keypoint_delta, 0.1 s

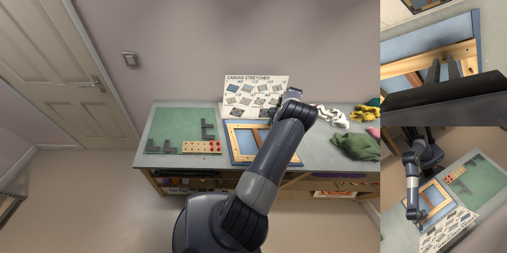R 535 620 563, 0 100 0, 100 0 -2, 18. Base. Camera 682, 0 76 65, 100 0 0

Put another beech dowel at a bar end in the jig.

R470476490495500500504500500 B500500500
